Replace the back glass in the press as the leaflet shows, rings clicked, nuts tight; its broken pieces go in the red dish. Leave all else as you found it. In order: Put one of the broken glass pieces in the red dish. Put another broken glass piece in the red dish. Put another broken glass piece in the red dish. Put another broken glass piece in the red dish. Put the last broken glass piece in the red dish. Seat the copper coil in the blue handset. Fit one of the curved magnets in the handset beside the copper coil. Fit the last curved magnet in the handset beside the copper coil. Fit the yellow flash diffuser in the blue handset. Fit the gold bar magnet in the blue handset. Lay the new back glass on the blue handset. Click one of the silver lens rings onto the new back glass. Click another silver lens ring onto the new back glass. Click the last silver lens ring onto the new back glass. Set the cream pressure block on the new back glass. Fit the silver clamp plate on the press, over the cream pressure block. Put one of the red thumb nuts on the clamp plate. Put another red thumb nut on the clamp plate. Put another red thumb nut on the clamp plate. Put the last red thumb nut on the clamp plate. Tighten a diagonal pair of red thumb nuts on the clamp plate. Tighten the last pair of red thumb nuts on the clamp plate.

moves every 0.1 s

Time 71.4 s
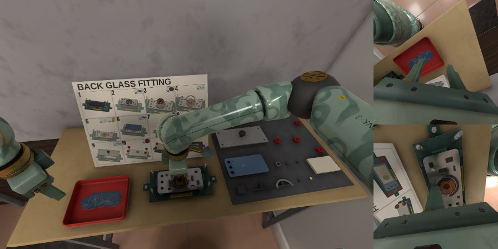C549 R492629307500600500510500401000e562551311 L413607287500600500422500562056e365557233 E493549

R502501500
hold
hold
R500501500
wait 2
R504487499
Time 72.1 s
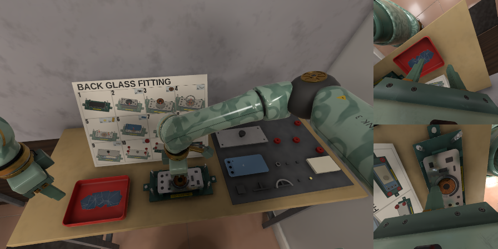C549 R492629307500600500510500401000e562551311 L413607287500600500422500562056e365557233 E493549

R510473499500500500510
R527472498500500500508
R545479496500499500504
R556488496
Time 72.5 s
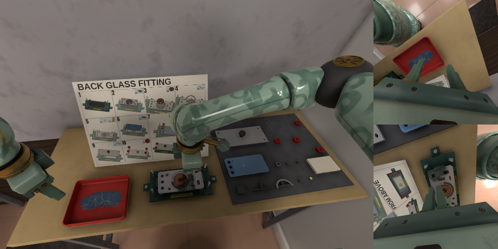C549 R501620306500600501511501401007e575543311 L413607287500600500422500562056e365557233 E493549

R561496496499499500507
R561499495
R561500495
R561500495500499499500
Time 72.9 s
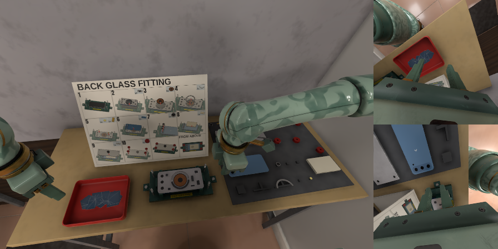C549 R527618305499600500512500401022e601541300 L413607287500600500422500562056e365557233 E493549

R561501496
R561501496
R560501496500499499503
R558503496
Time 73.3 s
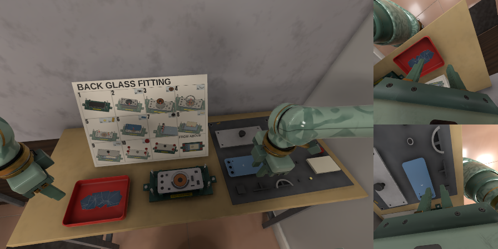C549 R557618303500600501513501401025e624541279 L413607287500600500422500562056e365557233 E493549

R556506495
R545514496
R534521498
R520523499500499500500
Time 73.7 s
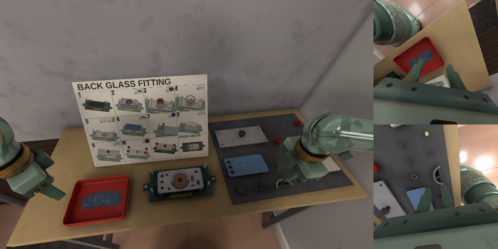C549 R577624302500600500514500401025e633543262 L413607287500600500422500562056e365557233 E493549

R509520500
R503512500
hold
hold
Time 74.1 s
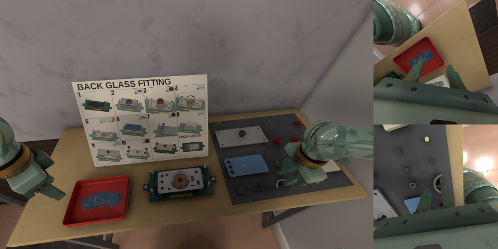C549 R580630302500600500515500401025e633544261 L413607287500600500422500562056e365557233 E493549

hold
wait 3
R501507500500500500492
R501513501
R501511501500499500493
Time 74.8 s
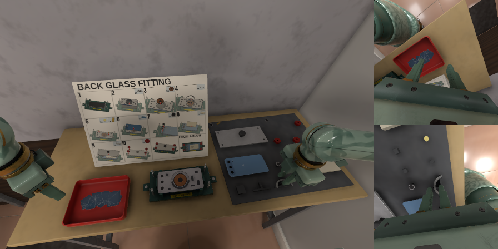C549 R580633302500600500515500401017e632545263 L413607287500600500422500562056e365557233 E493549

R500506500
hold
hold
R500500500500501500495
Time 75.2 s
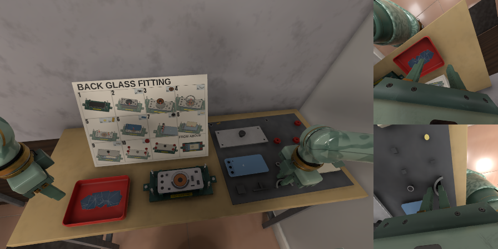C549 R580634302500600500516500401014e632545263 L413607287500600500422500562056e365557233 E493549

hold
hold
hold
R500500500500500500497
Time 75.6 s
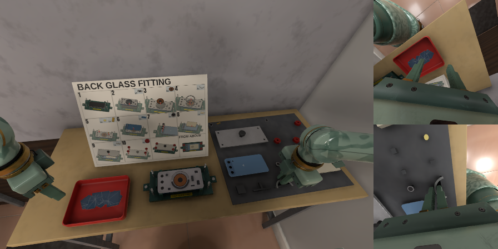C549 R580634302500600500515500401006e632545263 L413607287500600500422500562056e365557233 E493549

hold
hold
hold
R498485499500493500500
